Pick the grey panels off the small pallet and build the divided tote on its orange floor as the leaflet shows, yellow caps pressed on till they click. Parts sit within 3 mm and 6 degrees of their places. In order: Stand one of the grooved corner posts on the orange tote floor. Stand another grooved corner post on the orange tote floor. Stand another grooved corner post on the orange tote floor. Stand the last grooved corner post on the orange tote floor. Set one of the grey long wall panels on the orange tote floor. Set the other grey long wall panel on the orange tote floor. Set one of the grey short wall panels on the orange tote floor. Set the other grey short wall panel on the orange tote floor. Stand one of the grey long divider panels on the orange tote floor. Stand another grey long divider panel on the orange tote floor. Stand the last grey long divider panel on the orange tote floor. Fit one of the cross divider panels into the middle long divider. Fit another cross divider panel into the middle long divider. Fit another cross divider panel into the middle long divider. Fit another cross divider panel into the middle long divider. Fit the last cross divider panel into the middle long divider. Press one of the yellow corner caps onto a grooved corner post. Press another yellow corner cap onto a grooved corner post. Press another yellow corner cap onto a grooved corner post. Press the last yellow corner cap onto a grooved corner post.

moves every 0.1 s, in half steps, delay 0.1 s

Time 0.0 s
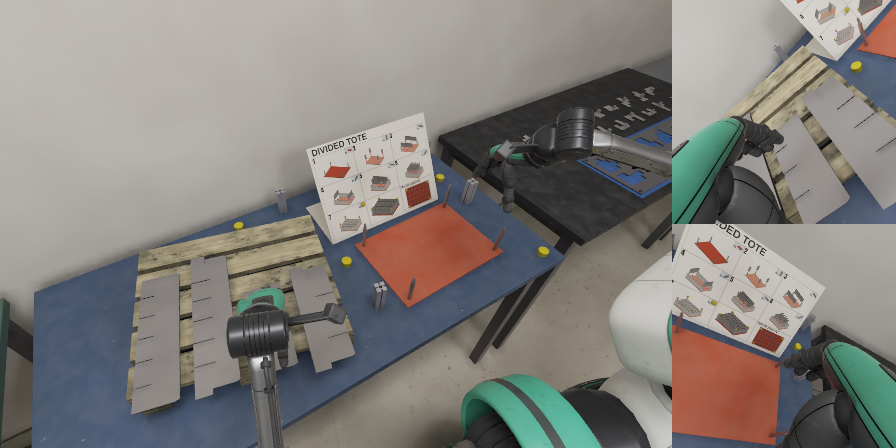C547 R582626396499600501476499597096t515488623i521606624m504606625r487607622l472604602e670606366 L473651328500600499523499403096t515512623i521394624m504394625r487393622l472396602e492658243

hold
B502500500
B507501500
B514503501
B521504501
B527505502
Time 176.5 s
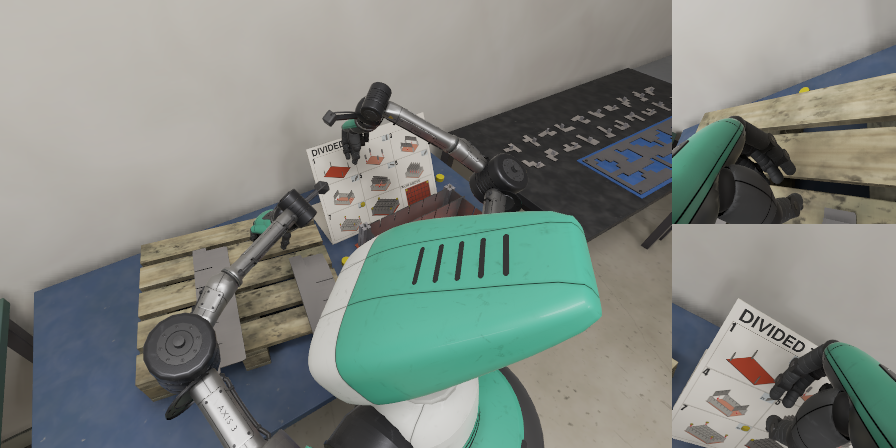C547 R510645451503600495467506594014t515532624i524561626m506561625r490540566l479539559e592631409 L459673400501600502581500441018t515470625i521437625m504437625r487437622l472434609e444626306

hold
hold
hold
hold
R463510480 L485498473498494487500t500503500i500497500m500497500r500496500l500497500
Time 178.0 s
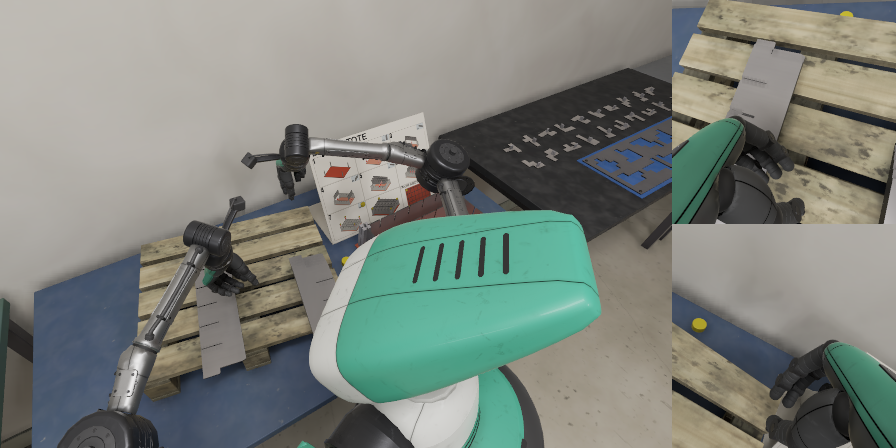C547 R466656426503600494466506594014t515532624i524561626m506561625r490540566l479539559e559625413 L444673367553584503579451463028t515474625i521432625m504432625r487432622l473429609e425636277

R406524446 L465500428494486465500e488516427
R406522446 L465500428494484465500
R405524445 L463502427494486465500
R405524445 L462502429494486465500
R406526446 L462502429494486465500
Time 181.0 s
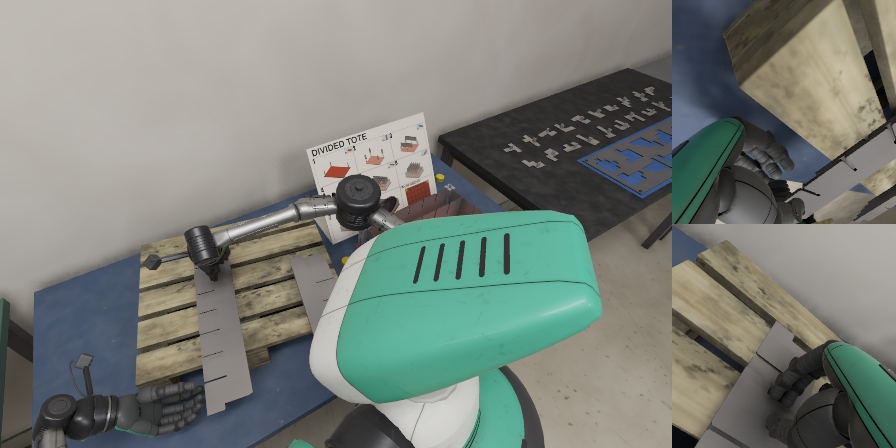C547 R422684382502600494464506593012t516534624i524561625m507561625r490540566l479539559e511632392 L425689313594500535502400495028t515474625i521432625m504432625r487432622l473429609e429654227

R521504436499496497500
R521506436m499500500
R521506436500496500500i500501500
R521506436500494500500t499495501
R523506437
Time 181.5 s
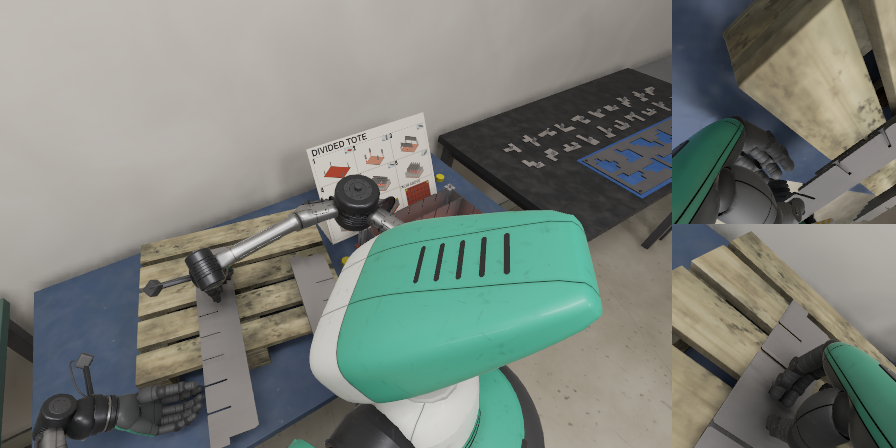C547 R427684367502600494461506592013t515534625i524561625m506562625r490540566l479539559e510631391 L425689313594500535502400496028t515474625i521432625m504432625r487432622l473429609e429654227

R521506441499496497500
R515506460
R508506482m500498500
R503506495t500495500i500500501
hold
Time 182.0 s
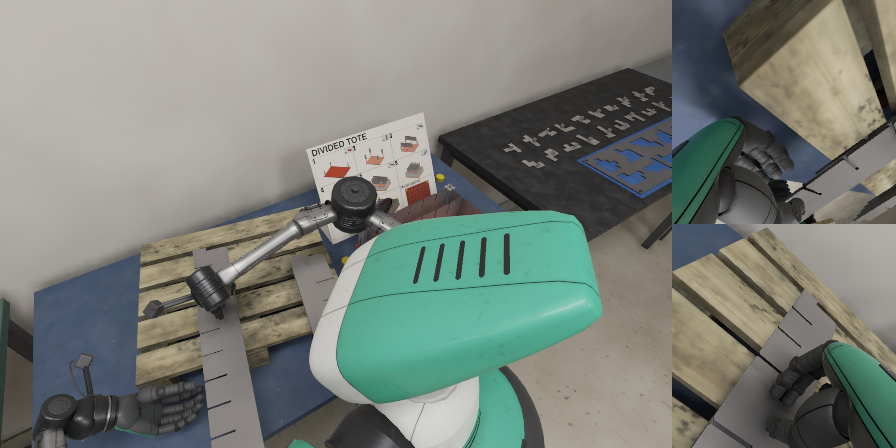C547 R431684357503600494459507591015t515532625i524561625m506562626r490540566l479539559e508631389 L425689313594500535502400495028t515474625i521432625m504432625r487432622l473429609e429654227

hold
Rt500499500
Rt500503500m501499500 L498500499
hold
Rt500504499
Rt500504499m500499499
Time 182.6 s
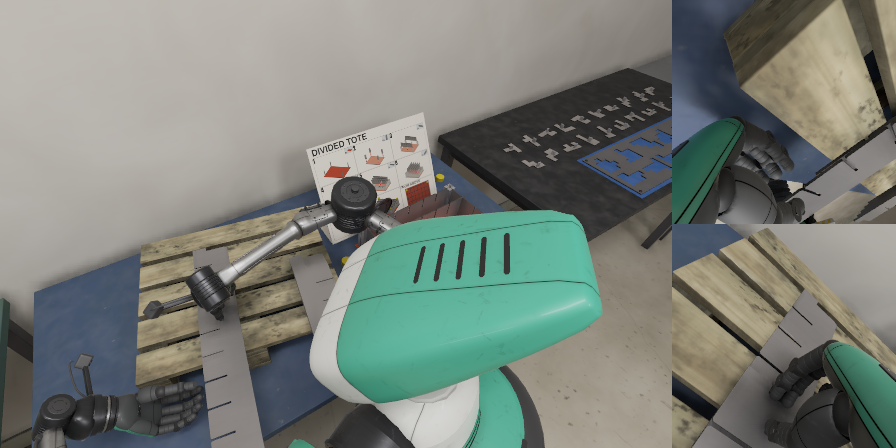C547 R430684357503600494459507591016t515530625i523560626m507561626r490540566l479539559e508631389 L425689313594500535502400496028t515474625i521432625m504432625r487432622l473429609e429654227

hold
Rt500501500
L510500506t500496500i500504500m500504500r500504500l500504500
Ri501502500 L529500514500498500500t501493499i500503500m500501500
L544500520t500496500m500501500r500502500l500502500
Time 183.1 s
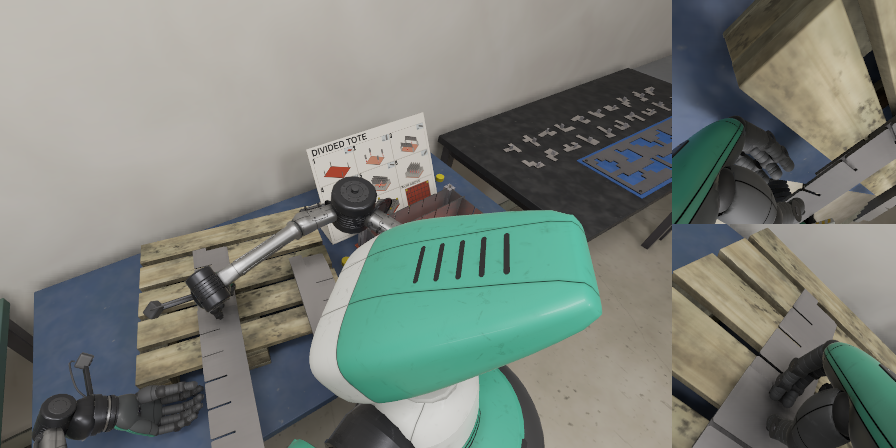C547 R430684357503600494459507591013t515533624i523560625m507561625r490540566l479539559e508631389 L425689314594500535502400495026t515474625i521433626m504433625r487433622l472430610e429654227

Rt500499500 L550500521500498500500t500498500i500501500m500501500r500501500l500501500
L540500518500498500500t500495499i500504499m501502500
L520498509t500499500i500501500m501500500
Rt500499501m499499500 Lt500502500m500501500
hold
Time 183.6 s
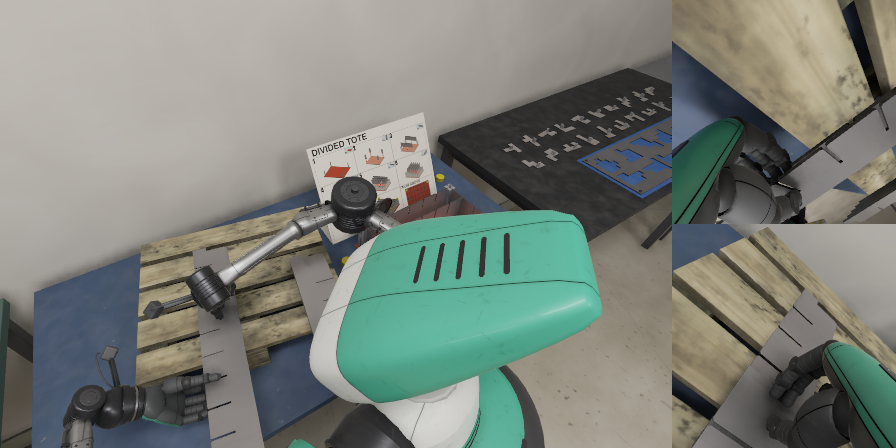C547 R431684357503600494459507591013t515533624i524561625m507561625r490540566l479539559e508631389 L435689318593500536502400496016t515467624i521437625m504435625r487436622l473433610e430654225

Lt500496500i500505500m500505500r500505500l500506500
Rt501498501 Lt500496500m500505500
Ri500500501 Lt500496500i500506500m500505500r500505500l500506500
Lt500496500i500505500m500505500r500505500l500506500
Rt501497500i499500500 Lt500496500i500505500m500505500r500505500l500506500
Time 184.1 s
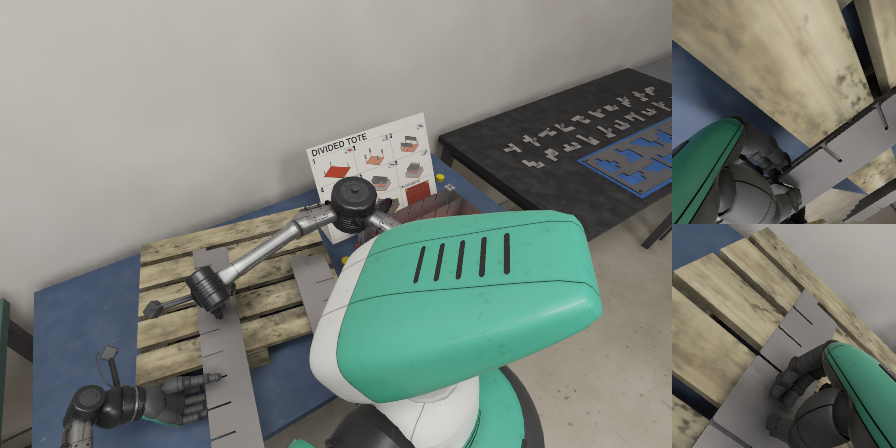C547 R431684357503600493459507591013t515534625i524562626m506561625r490540566l479539559e508631389 L435689318593500536502400496009t515465624i521442626m504440625r487441622l473439610e430654225

Lt500496500i500506500m500505500r500505500l500506500
Rm501499500 Lt500501500i500505500m500505500r500505500
Lt500498499i500502499m500500499r500505500l500504500
Rt500497501 Lt500494498i500503498m500500499r500505500
Lt501489496i499505497m500501499
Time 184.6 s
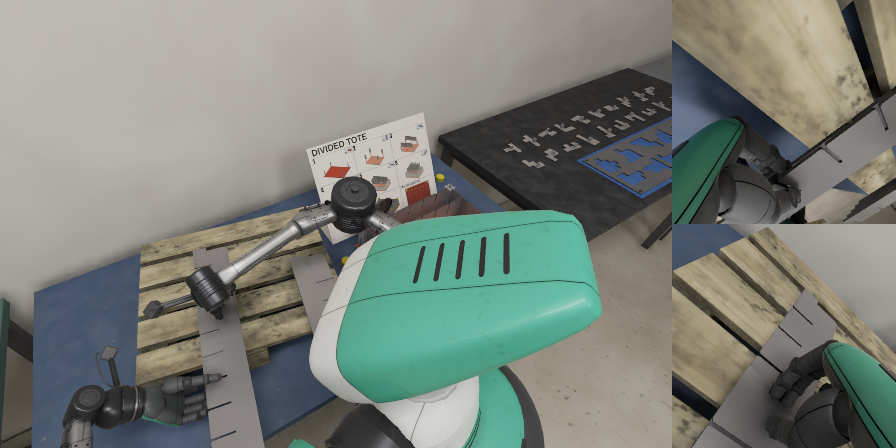C547 R431684357503600494459507591014t515533624i523562626m507561625r490540566l479539559e508631389 L435689318593500536502400496001t515463624i521447626m504447625r487448622l472447610e430654225

Ri500499500 Lt501487496i499505497r501503499
Li500504497
hold
L500500500t501489496i500505497
Ri501500500
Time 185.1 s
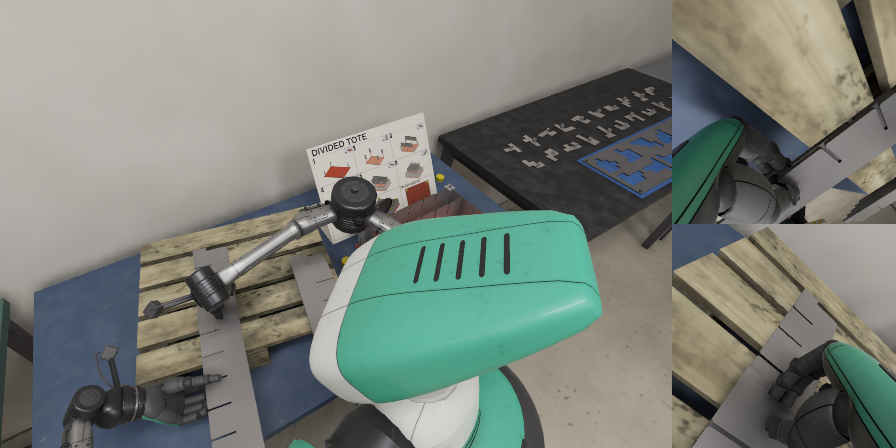C547 R431684357503600493459507591013t515532624i523561626m507561625r490540566l479539559e508631389 L435689318593500536502400496000t515461624i521447625m504447624r488449623l472449610e430654225

Rm499500499
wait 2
Rt499498500m500500501
L499502502
Lr500504498
Ri499499499
hold
Rm501501500 Lt502489497
R501498498t499495501i500503500m501504500
R500462504i500504500m501505500 Li499504499
R499422511t500499500i500502500m500501500 L497496501t502488496
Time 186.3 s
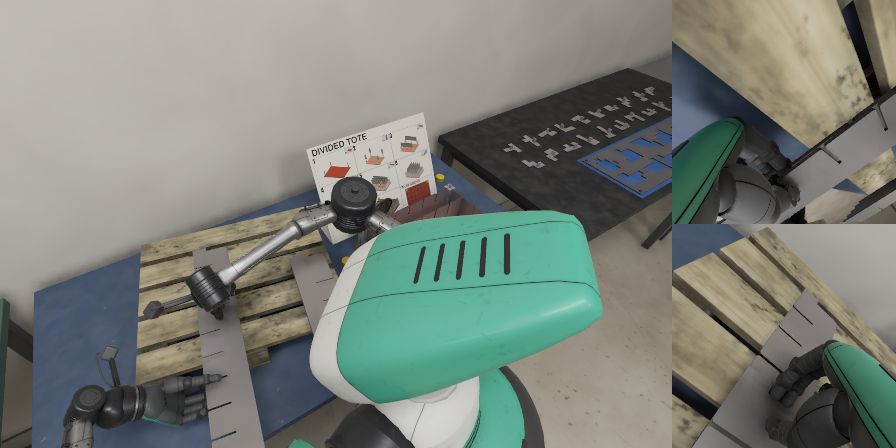C547 R431684357503600493459507591016t515531624i523561625m507562625r490540566l479539559e508631389 L435689318593500536502400496000t515462624i521448625m504448624r487450622l472449610e430654225

R504406521t501507498i500498500m499496499r500500499 L496474500
R518418530t501512497i500495499m499493498r500500497l500501498e525450512 L494450499t502489496
R539446549500502500500t500502500i500498500m500498500r501500500l500501500e550454534 L495440504500502504500i500506497
R561474563t500500501i500501500r500500501e565472552 L498442515498504508500m500501499
R575492576500502500500t500496501i500501501 L505452537496510516500i500508497e480482539
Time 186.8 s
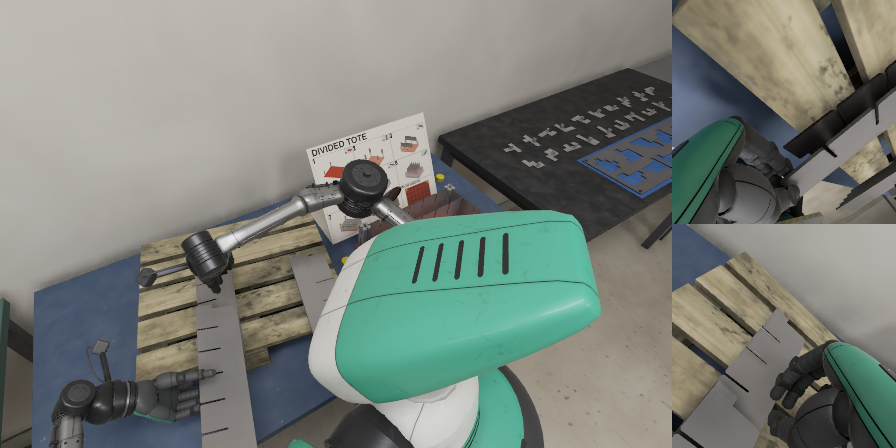C547 R434666364503600494459507591008t515537623i523560624m506559624r490540565l478539558e514620392 L434682319593501536503400496000t516461624i521446626m504447624r487451622l472449610e429652225

R578498582500502500500 L509462558494514524500
R578498582500504500500 L515468568492518530500
R579500580 L519470570494518531500
R579498580501502498500 L519470570496518532500t500491497
R579498580501502498500 L519472570496518532500
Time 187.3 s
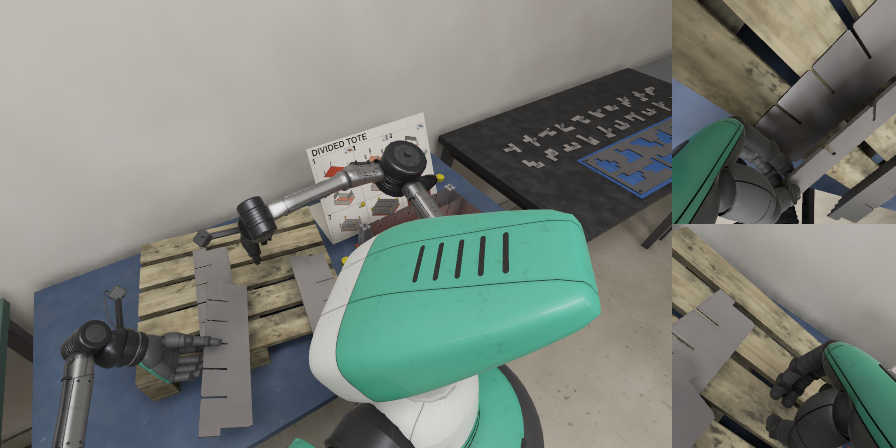C547 R454665384502600494461506592013t515533624i523561625m507561625r490540566l478540559e536621407 L436673332595523523523403499000t516461624i521446626m504447624r487452621l472449610e424648241

R579500580501502498500 L521474569496518532500
R579500580501502498500 L523476565498518533500
R579498580501504498500 L524476564498518533500
R577498579 L526478560499518534500e508460573
R577498579 L527478558502518533500e512458569
